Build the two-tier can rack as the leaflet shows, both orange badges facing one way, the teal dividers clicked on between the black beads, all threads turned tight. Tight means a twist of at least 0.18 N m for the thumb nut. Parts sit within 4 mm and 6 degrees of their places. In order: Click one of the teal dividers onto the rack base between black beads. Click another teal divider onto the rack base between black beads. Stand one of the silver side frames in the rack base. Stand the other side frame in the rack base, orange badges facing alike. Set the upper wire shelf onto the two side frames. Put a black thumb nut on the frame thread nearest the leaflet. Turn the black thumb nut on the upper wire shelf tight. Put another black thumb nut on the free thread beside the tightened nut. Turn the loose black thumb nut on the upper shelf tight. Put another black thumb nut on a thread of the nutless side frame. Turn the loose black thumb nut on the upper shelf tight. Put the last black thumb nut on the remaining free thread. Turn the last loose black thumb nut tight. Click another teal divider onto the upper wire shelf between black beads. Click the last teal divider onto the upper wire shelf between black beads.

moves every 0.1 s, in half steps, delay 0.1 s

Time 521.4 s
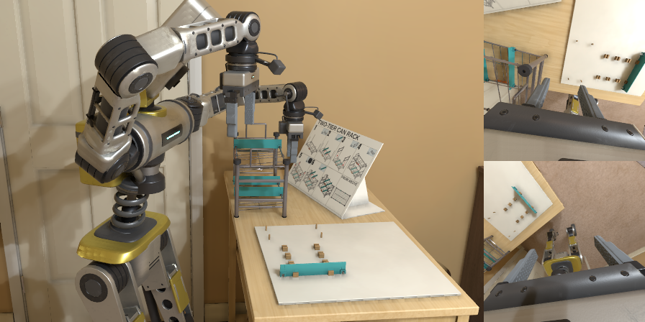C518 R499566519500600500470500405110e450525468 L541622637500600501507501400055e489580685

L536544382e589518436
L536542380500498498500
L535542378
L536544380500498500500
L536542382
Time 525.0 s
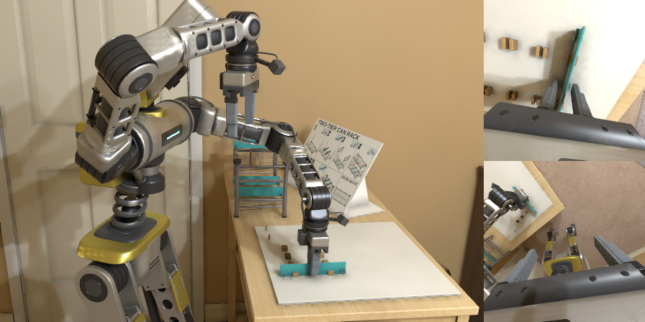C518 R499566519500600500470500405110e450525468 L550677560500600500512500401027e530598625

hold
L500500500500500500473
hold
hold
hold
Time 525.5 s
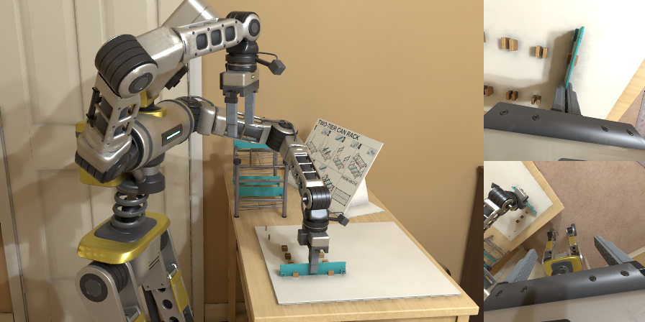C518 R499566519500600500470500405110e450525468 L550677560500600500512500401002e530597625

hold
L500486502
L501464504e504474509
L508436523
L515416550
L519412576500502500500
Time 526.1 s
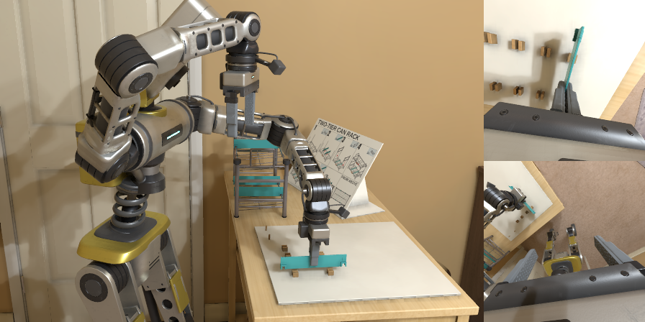C518 R499566519500600500470500405110e450525468 L551669562500600500512500401002e531592628

L522424597500504502500
L521432610
L516434615
L511436617
L505438618500502500500
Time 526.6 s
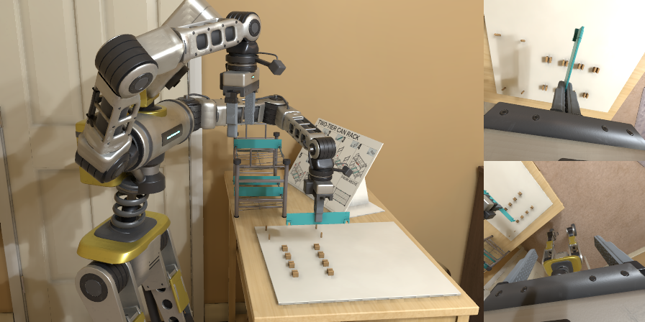C518 R499566519500600500470500405110e450525468 L556648589500600500511500401002e524582652

L499438618
L492436617502502500500
L485436615
L479436613500502502500
L472436612500504502500
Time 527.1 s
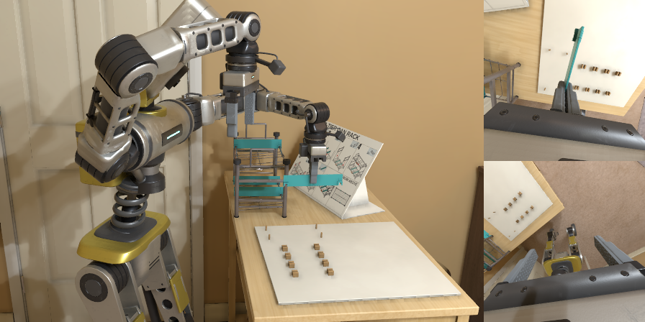C518 R499566519500600500470500405110e450525468 L555631621501600500509500400002e506577674

L468436613
L462440611
L455444610502502500500
L448458612
L440478614500502502500e418528525
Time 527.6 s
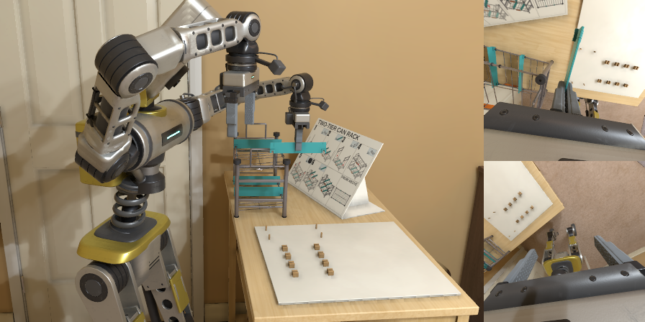C518 R499566519500600500470500405110e450525468 L545614652500600500507500400002e484579687

L433502612500502502500e412534518
L428526607e397520516
L427538597502502500500e391494509
L431538587502504500500e400474502
Re500504500 L445530567e423466497
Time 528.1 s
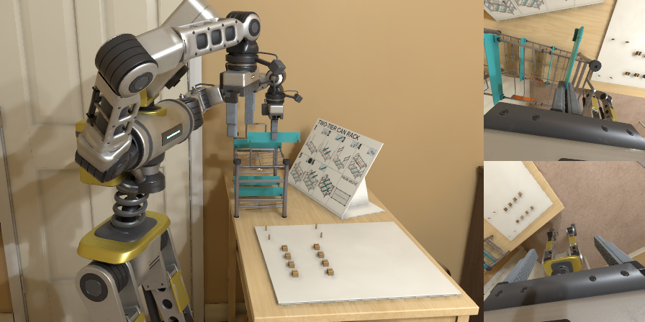C518 R499566519500600500470500405110e450525468 L526616681500600500505500400002e458583692

L460522545e445470493
L477512524e470482495
L492504510e491492498
hold
hold
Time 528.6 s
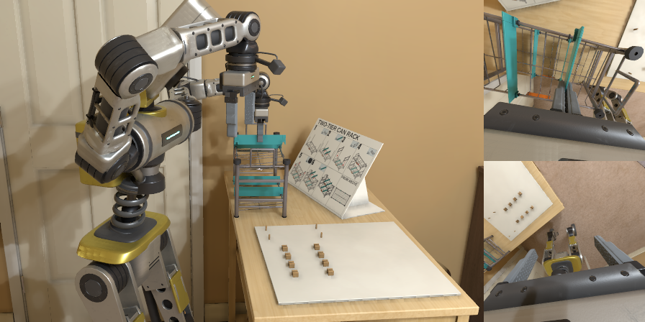C518 R499566519500600500470500405110e450525468 L516621692500600500504500400002e445577690

hold
L500522500
L500544500
L500550500
L501544498
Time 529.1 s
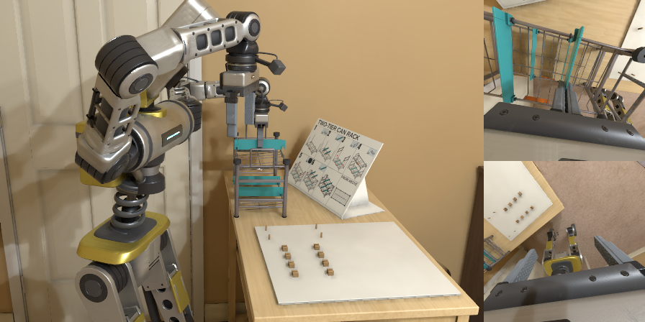C518 R499566519500600500470500405110e450525468 L516627692500600500504500400002e444577690

L501530498
L500518500
L500512500
L500512500
L500516500
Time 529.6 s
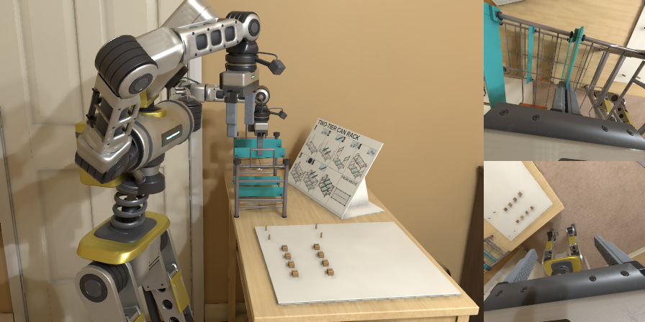C518 R499566519500600500470500405110e450525468 L516633692501600500504500400002e444577690

L500520500
L500526500e504510501
L500530500
hold
hold
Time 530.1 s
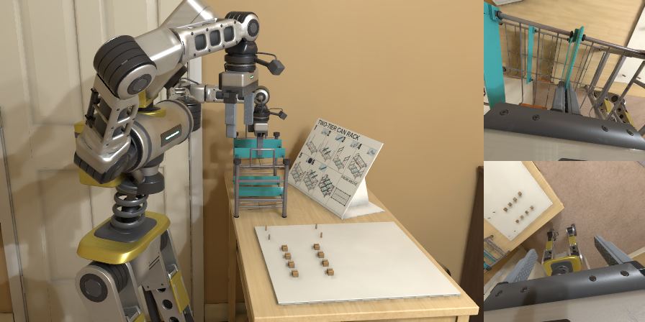C518 R499566518500600500470500405110e450525468 L516633692501600501504500400002e444578690

L502522500
L502516500
L502510500
L502504500
hold
hold
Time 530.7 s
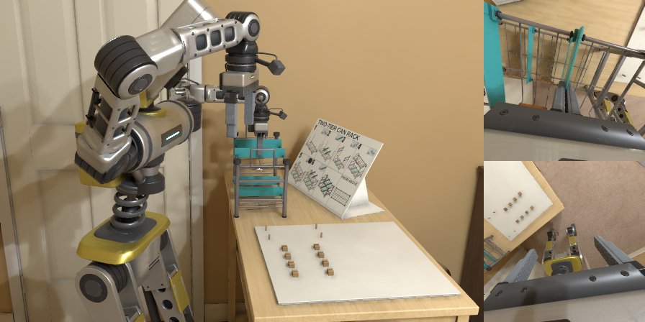C518 R499566519500600500470500405110e450525468 L516633692500600500504500400002e444578690

hold
L500500500
hold
hold
hold
L500500500500500500540
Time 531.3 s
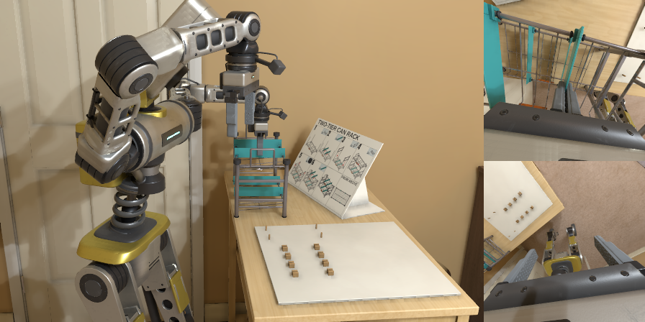C518 R499566519500600500470500405110e450525468 L516633692500600500504500400002e444578690

L500500500500500500540
L500500500500500500540
L500500500500500500524
hold
hold
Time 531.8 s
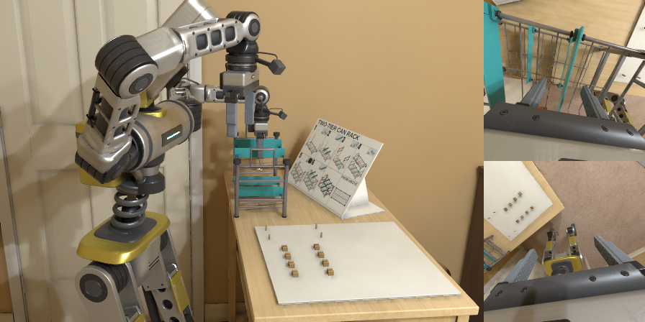C518 R499566519500600500470500405110e450525468 L516633692500600500504500400066e444578690

L500494500
L502478500
L500454498500500502500
L497426497
L489408488e500476498
L476402471e484448492
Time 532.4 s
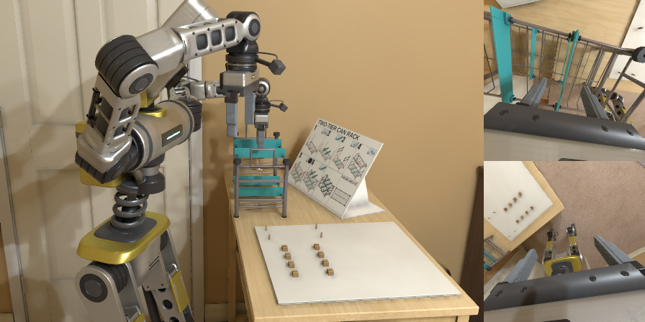C518 R499566519500600500470500405110e450525468 L516623692500600500504500400066e444576690

L467406457e471428484
L461420452e463424476
L464440453e465434474
L474460463e475464484
L484474479
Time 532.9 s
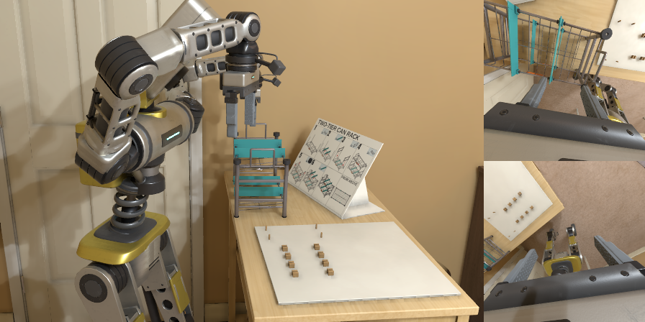C518 R499566519500600500470500405110e450525468 L508600681500600501504501400066e437559685

L492490492
L498498499
hold
hold
hold
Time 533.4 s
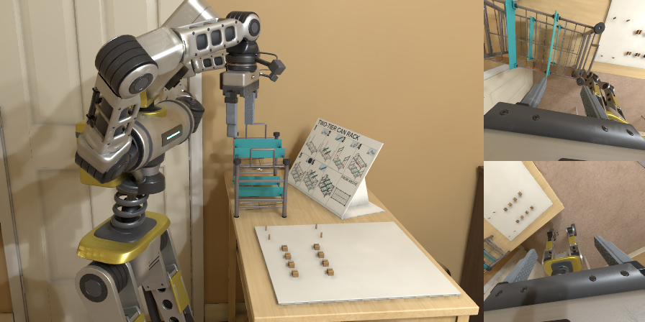C518 R499566519500600500470500405110e450525468 L506597678500600500504500400066e436558685

hold
hold
hold
hold
hold
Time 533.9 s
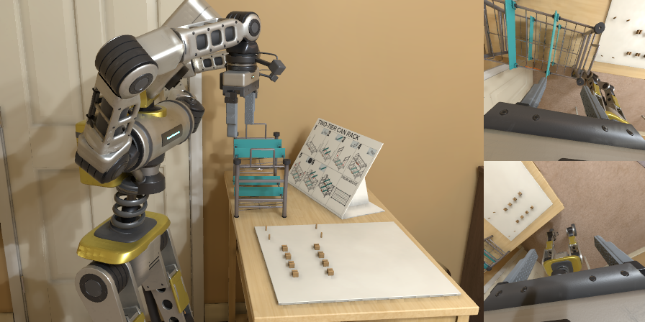C518 R499566519500600500470500405110e450525468 L506597678500600500504500400066e436558685

done
